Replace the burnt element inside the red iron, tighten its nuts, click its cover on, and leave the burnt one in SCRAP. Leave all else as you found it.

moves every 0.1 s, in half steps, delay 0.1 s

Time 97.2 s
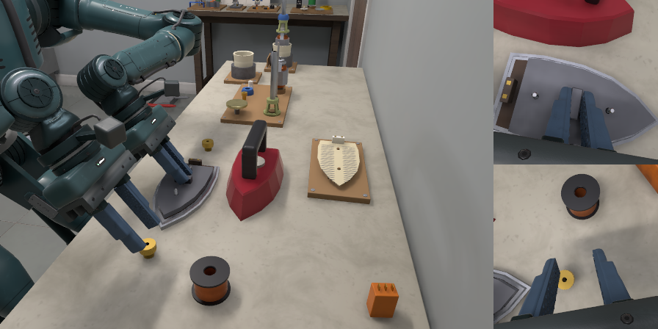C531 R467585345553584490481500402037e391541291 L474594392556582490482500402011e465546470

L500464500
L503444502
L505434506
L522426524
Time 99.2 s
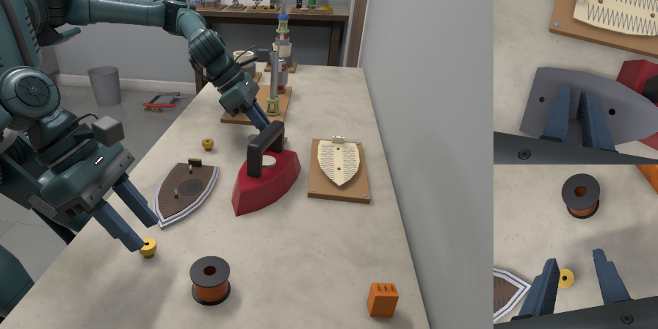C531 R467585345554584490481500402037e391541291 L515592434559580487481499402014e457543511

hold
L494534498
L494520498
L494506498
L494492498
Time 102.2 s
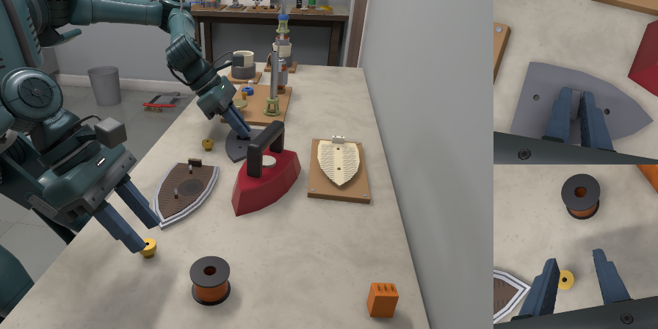C531 R467585345553584490481500402037e391541291 L502596442559580490480502402011e452544520

R509468567e568498529
R510468586e585496540
R512474600501500498500e596502559
R513484608e598504570 L499498502
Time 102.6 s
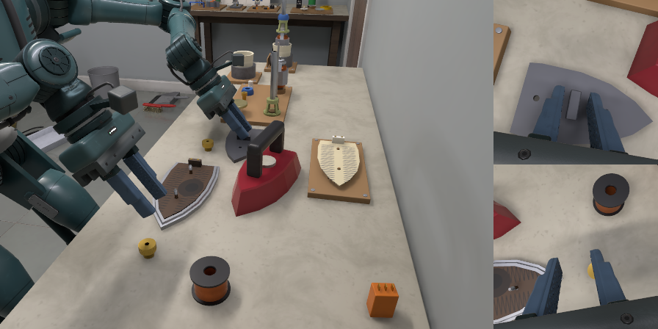C531 R469579358553584490481500402028e405541297 L502596442559580490480502402025e452544520

R513494608 L500486500
R513502608 L503472500500500500496
R513510608500500497500 L512458497
R513520608 L528454493
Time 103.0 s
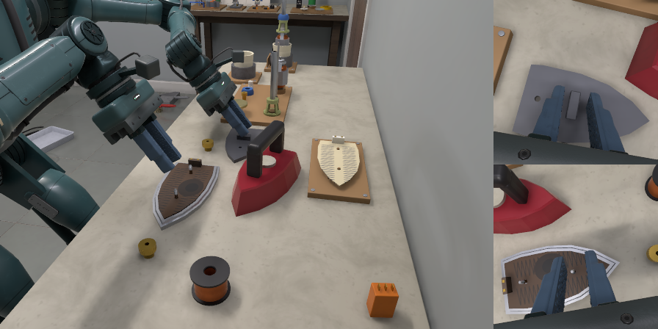C531 R471577381554584490481500402021e425542314 L502593442559580490480502402025e452542520

R511530601 L555464487498500499500
R510536593 L577474481
R508536572 L590486478500500497500
R507530550 L594492476498500496500
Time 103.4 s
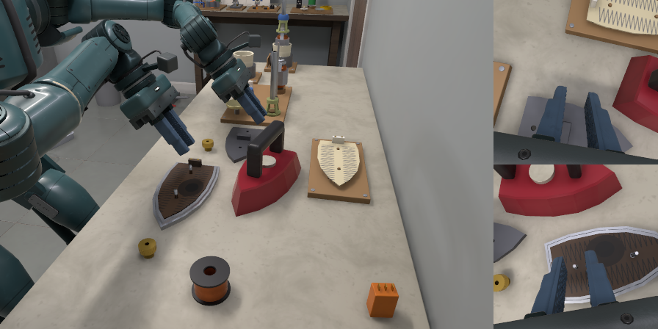C531 R474583403555583489481500402021e436546334 L513585439559580489480501402021e455540516

R503518525 L597496476498498496500
L595500477498498496500e525496444
Re501494498 L591500476498500496500
L584500479498500496500
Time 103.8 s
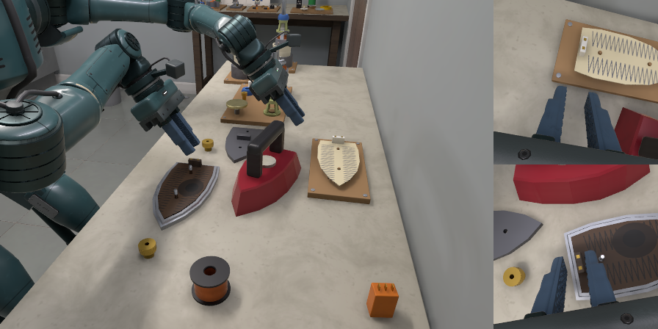C531 R475587410555583489481500402021e438549341 L533584434561578489481500402021e461540504

L568498484
L550498488500500497500
R499500502498500499500 L528496493
hold
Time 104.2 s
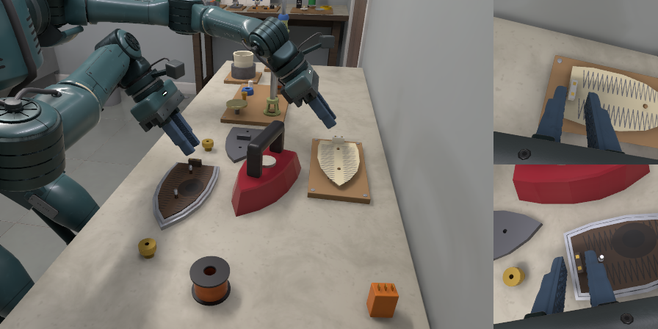C531 R475587410555583490481500402021e438548340 L548584430562577488481500402021e464539493

hold
hold
hold
hold
R508514496 L507512500
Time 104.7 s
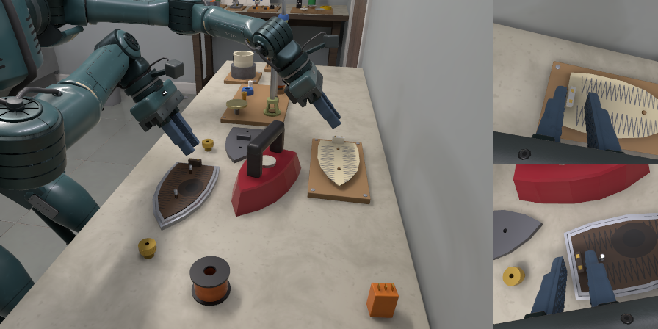C531 R475587410556582489481500402021e439548341 L549584430563577488481500402021e465539493

R513528493 L514524498
R510536493 L516534499
R504532498501498498478 L513534500
R500520500 L506532499
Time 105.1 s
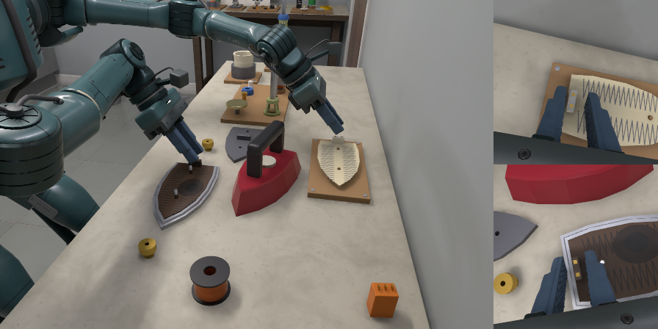C531 R477592409556582489481500402021e438550340 L552588430563577488481500402021e465541490

R500506500500500500500 L501528498
L500518500
hold
hold
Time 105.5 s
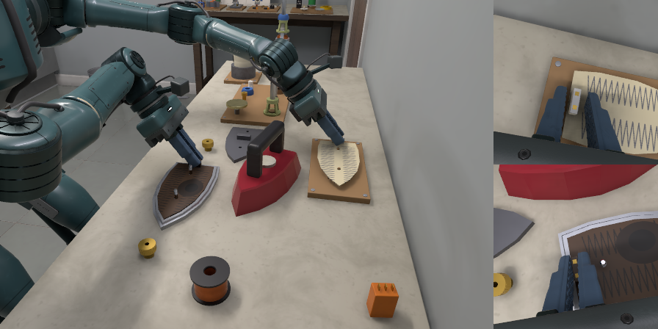C531 R477595409556582490481500402007e437551340 L552594430563577488481500402021e465544489

L500498500500500500478
hold
hold
hold
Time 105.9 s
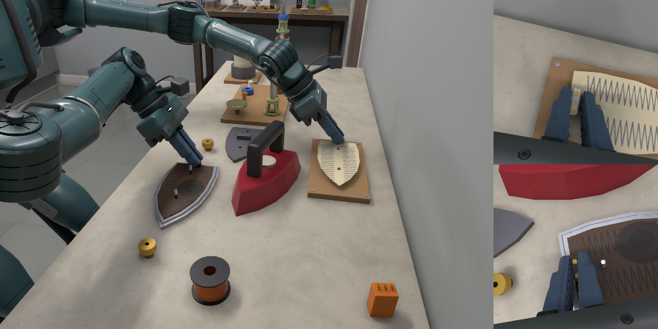C531 R477595409556582490481500402007e437551340 L552594430563577488481500402008e465544489

hold
hold
R500484500 L500482500
R500464500 L500464500
R498450499 L500450500
